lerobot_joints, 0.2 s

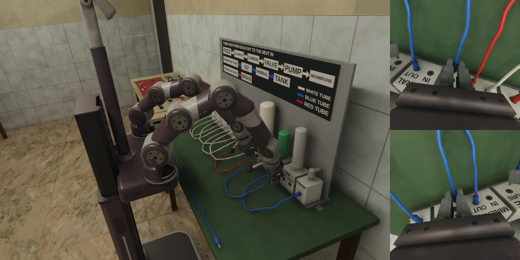R joints 19 39 16 95 44 23 -56, 518 -281 57, 29 19 -94, 2 98 21, 13. L joints -35 47 16 75 -1 21 38, 517 -128 53, 28 -19 -94, 0 98 -20, 13. Torso joints 695. Base. Camera -30 -972 759, 27 85 -46, 94 -34 -9
{"right_j1.pos": 18.8, "right_j2.pos": 38.7, "right_j3.pos": 16.1, "right_j4.pos": 95.3, "right_j5.pos": 43.8, "right_j6.pos": 23.3, "right_j7.pos": -55.8, "right_grip.pos": 14, "left_j1.pos": -35.0, "left_j2.pos": 47.2, "left_j3.pos": 16.5, "left_j4.pos": 75.3, "left_j5.pos": -1.3, "left_j6.pos": 21.0, "left_j7.pos": 37.6, "left_grip.pos": 14, "t1.pos": 695.1, "forward.pos": 0.0, "left.pos": 0.0, "turn_left.pos": 0.0}

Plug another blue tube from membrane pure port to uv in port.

{"right_j1.pos": 19.4, "right_j2.pos": 39.7, "right_j3.pos": 15.3, "right_j4.pos": 94.0, "right_j5.pos": 43.1, "right_j6.pos": 24.2, "right_j7.pos": -55.4, "right_grip.pos": 0, "left_j1.pos": -34.4, "left_j2.pos": 47.5, "left_j3.pos": 15.9, "left_j4.pos": 74.4, "left_j5.pos": -1.6, "left_j6.pos": 22.0, "left_j7.pos": 37.3, "left_grip.pos": 0, "t1.pos": 695.2, "forward.pos": -0.2, "left.pos": 0.0, "turn_left.pos": 0.0}
